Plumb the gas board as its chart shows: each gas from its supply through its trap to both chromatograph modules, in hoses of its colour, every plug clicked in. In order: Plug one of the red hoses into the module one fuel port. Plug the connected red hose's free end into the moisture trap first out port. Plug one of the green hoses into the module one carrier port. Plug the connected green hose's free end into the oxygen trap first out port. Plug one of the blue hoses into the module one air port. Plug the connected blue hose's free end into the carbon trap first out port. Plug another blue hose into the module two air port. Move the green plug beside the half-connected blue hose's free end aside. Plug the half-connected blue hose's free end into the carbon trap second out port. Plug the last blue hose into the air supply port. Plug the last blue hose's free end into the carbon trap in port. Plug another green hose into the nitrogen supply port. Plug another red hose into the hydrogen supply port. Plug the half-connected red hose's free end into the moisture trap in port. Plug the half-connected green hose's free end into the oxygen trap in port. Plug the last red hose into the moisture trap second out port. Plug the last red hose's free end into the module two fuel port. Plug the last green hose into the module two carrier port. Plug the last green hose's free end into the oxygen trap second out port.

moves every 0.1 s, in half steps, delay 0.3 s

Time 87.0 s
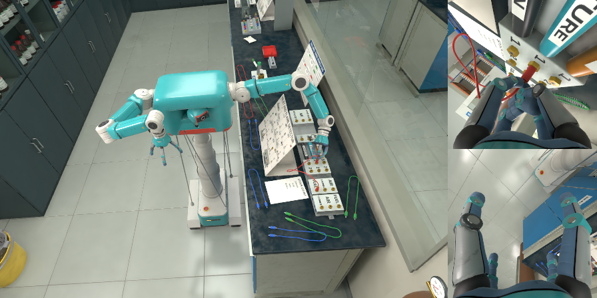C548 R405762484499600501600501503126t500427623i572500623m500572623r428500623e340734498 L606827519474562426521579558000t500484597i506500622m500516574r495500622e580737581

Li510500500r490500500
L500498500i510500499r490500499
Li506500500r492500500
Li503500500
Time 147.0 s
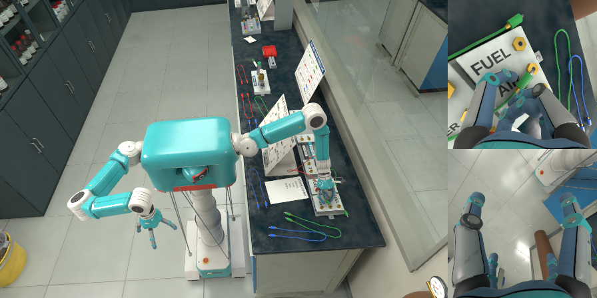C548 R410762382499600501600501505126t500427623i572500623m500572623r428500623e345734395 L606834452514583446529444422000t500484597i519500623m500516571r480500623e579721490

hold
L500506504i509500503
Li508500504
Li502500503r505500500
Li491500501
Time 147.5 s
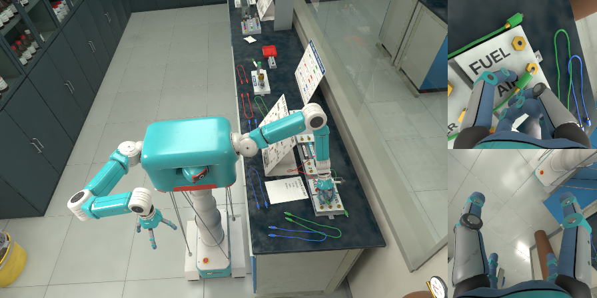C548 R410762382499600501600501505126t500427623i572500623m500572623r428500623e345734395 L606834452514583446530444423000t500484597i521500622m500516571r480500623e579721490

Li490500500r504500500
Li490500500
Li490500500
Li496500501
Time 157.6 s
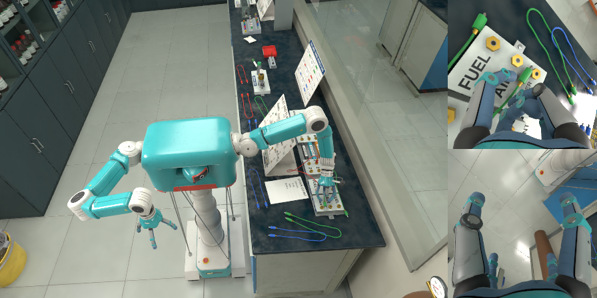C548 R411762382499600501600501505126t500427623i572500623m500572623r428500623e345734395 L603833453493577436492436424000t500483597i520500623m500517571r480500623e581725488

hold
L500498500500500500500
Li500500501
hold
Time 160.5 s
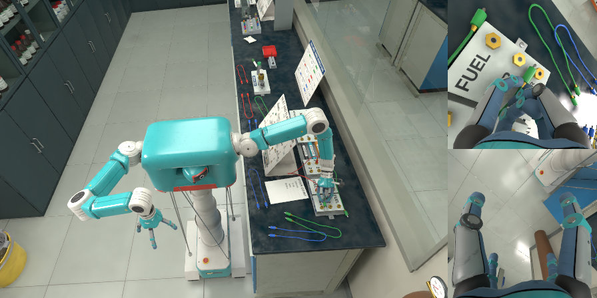C548 R411762382499600501600501505126t500427623i572500623m500572623r428500623e345734395 L603834453493577437491436423000t500483597i507500623m500516571r491500623e581726487

L498498499
hold
hold
hold
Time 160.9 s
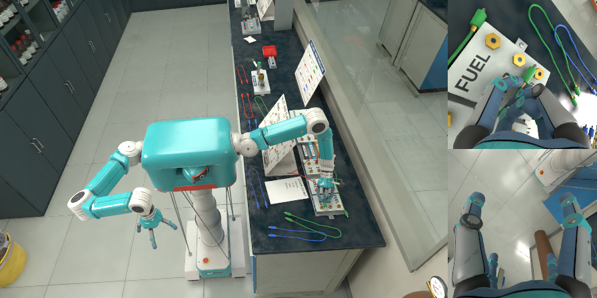C548 R411762382499600501600501505126t500427623i572500623m500572623r428500623e345734395 L603834453493577437491436423000t500484597i507500623m500516571r491500623e581726487

L500490500
L500480500
L500470500
L499466502
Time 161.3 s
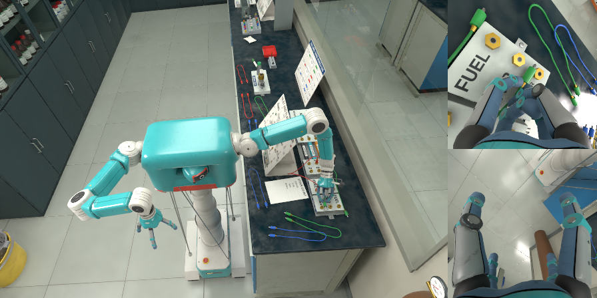C548 R411762382499600501600501505126t500427623i572500623m500572623r428500623e345734395 L603834452493577437491436423000t500483597i508500623m500516571r491500623e581725487

L499476502
hold
L502498501
hold
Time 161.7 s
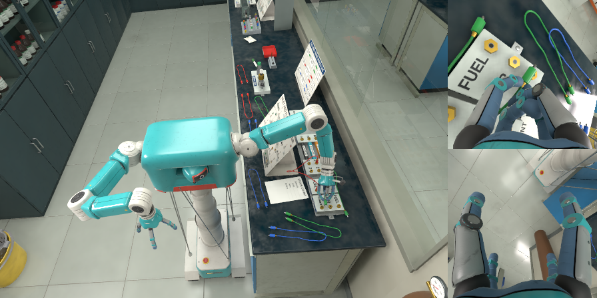C548 R411762382499600501600501505126t500427623i572500623m500572623r428500623e345734395 L602828452493577437491436424000t500484597i508500623m500516571r491500623e579720490

hold
L499480502
L499464502499500502500
L499468502499490513500
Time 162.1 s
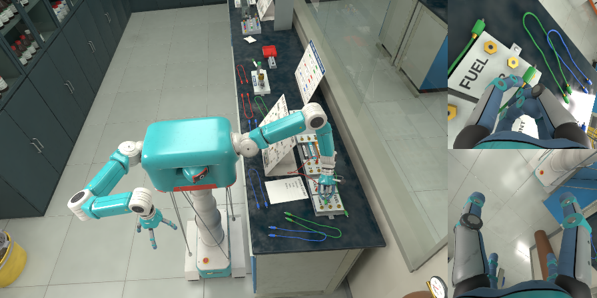C548 R411762382499600501600501505126t500427623i572500623m500572623r428500623e345734395 L603828452493577437491436424000t500484597i508500623m500516571r491500623e579720490

L500478500497478527500
L503478499496470540500
L501474498498466547500
L499468497498462551500
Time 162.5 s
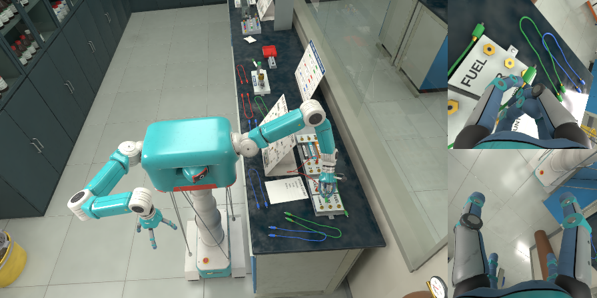C548 R411762382499600501600501505126t500427623i572500623m500572623r428500623e345734395 L602823452491576436500436424000t500483597i508500623m500516571r491500623e577717491

L499464497501460555500
L500462496505462556500
L500462494506462557500
L499462491508462558500
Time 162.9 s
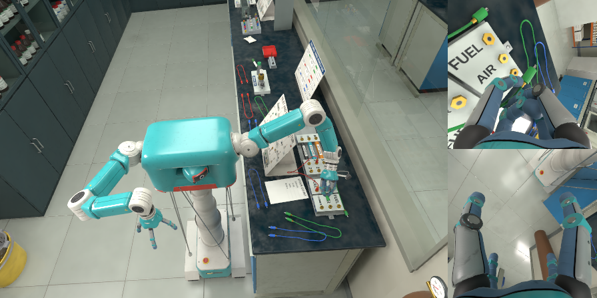C548 R411762382499600501600501505126t500427623i572500623m500572623r428500623e345734395 L602817452483570431542442430000t500484597i508500623m500516571r491500623e577716490

L499464491510462558500
L502466490513464557500
L503468488517464557500
L504470486520466556500
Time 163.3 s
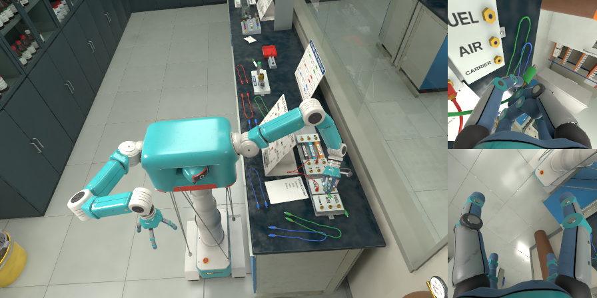C548 R411762382499600501600501505126t500427623i572500623m500572623r428500623e345734395 L602809450474565429580473446000t500484597i508500623m500516571r492500623e576714490

L504474486521468554500
L506476490523468553500
L508478497528466553500
L506482511530466552500
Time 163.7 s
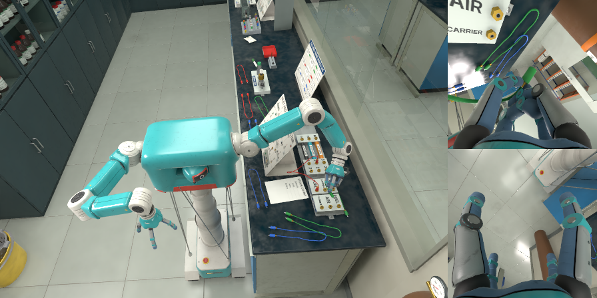C548 R411762382499600501600501505126t500427623i572500623m500572623r428500623e345734395 L602802446465562429594522472000t500483597i508500623m500516571r492500623e575713488

L509486525530466552500
L511492541531468550500
L512498555533468546500
L513506566532470542500
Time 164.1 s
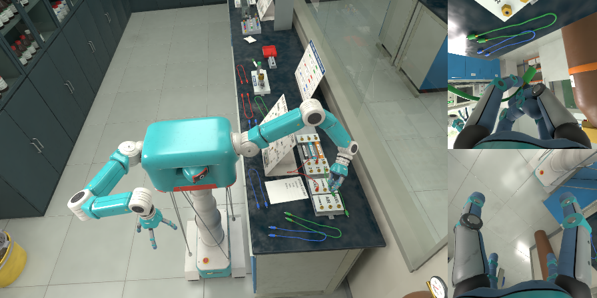C548 R411762382499600501600501505126t500427623i572500623m500572623r428500623e345734395 L604798448460562433583555501000t500484597i508500623m500516571r491500623e576713487

L514518571531472539500
L511540566527476533500
L510560554520482524500
L506570537512490514500
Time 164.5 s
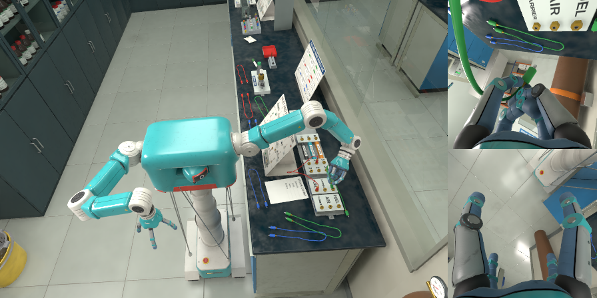C548 R411762382499600501600501505126t500427623i572500623m500572623r428500623e345734395 L606799460454563438557575534000t500484597i507500623m500516571r492500623e578718486

L502568520
L500556511
L500540504
L500522500
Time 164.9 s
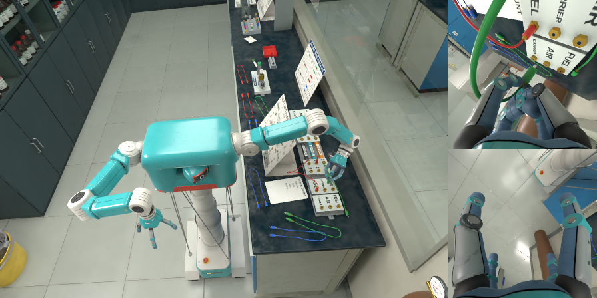C548 R411762382499600501600501505126t500427623i572500623m500572623r428500623e345734395 L608813470451564440540577550000t500483597i507500623m500516571r491500623e583732487

hold
hold
hold
hold
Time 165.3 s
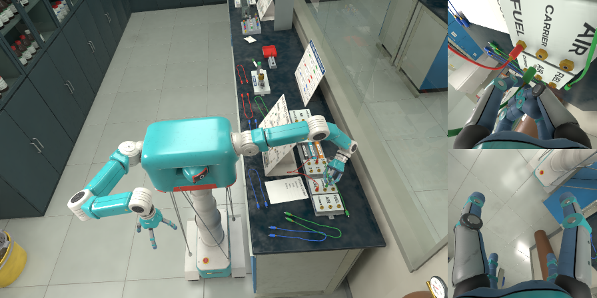C548 R411762382499600501600501505126t500427623i572500623m500572623r428500623e345734395 L608821471451564440540577550000t500484597i507500623m500516571r491500623e584737487

hold
hold
hold
hold
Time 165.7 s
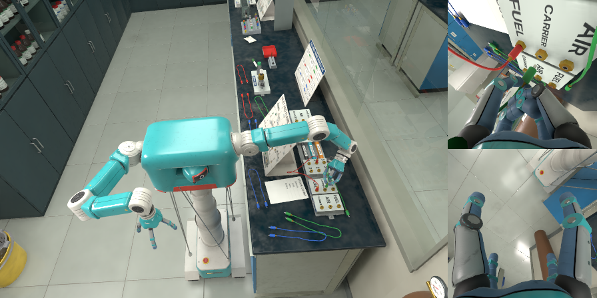C548 R411762382499600501600501505126t500427623i572500623m500572623r428500623e345734395 L608820471451564440540577550000t500484597i507500623m500516571r491500623e584737487

L498502504
L497508503
L497512503
L499512502
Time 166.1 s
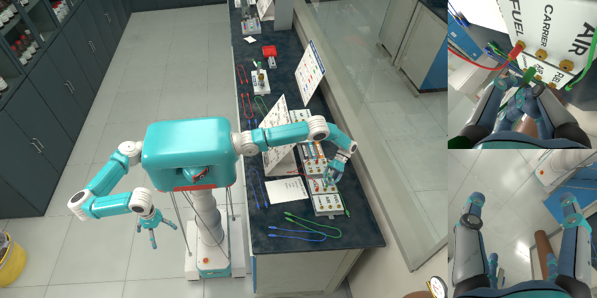C548 R411762382499600501600501505126t500427623i572500623m500572623r428500623e345734395 L608821471451564440540577549000t500483597i507500623m500516571r491500623e584737487

L499508502
hold
hold
hold
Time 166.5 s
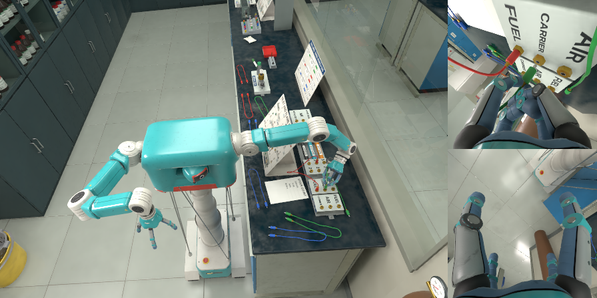C548 R411762382499600501600501505126t500427623i572500623m500572623r428500623e345734395 L608824471451564440540577549000t500484597i507500623m500516571r491500623e584739487

hold
hold
hold
L500498500
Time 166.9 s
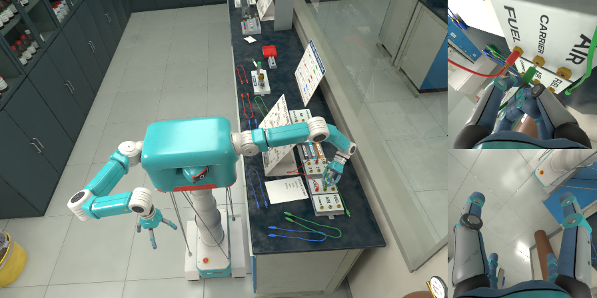C548 R411762382499600501600501505126t500427623i572500623m500572623r428500623e345734395 L608824471451564440540577550000t500483597i507500623m500516571r491500623e584739487

L500500500
L500504500
L500506500
L499504502
L499504502
hold
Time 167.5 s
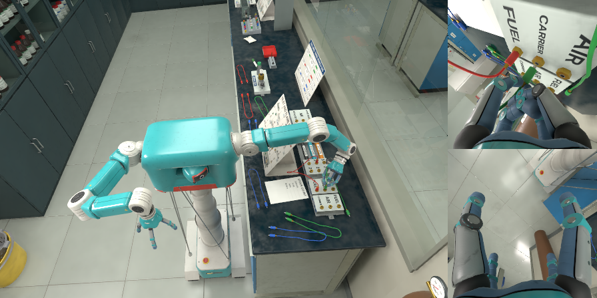C548 R411762382499600501600501505126t500427623i572500623m500572623r428500623e345734395 L608824471451564440540577549000t500483597i507500623m500516571r491500623e585740487

hold
hold
hold
L501504503
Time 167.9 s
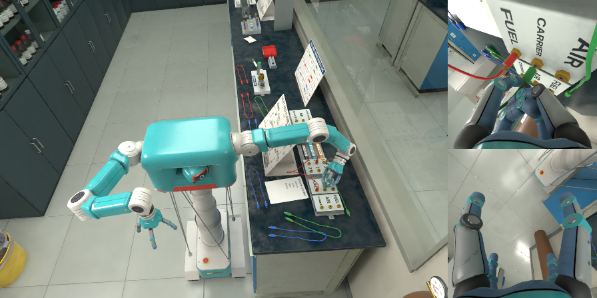C548 R411762382499600501600501505126t500427623i572500623m500572623r428500623e345734395 L608825471451564440540577549000t500484597i507500623m500516571r491500623e585741487

L501508503
L501512503500500500500i499500501r502500501
L501512503r504500501
L501514503i498500501r506500500
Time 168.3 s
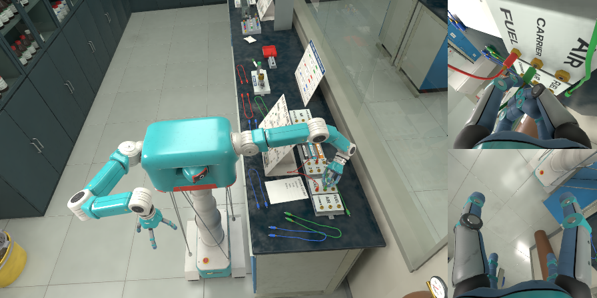C548 R410762382499600501600501505126t500427623i572500623m500572623r428500623e345734395 L608825471451564440540577549000t500483597i507500623m500516571r491500623e585741487

L498518504i497500500r507500499
L498520504i495500499r507500498
L498522504i493500498r507500497
L499516502
